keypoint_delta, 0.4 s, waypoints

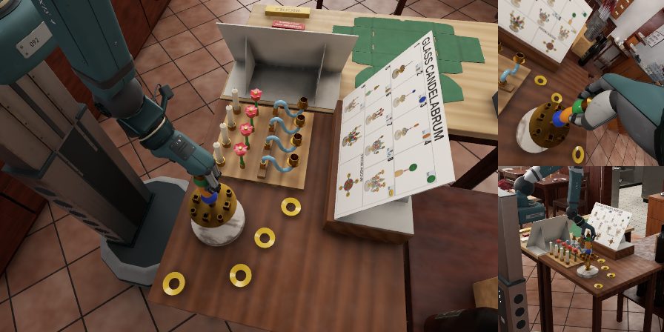R -122 546 300, 0 100 0, 86 0 -52, 21, tips 16 29 124, 22 64 125, 3 65 126. Base. Camera 799, -4 86 52, 100 5 0

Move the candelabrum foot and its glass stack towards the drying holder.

R498500501513499492487499508t502526490i499484494m501490496 B500500500
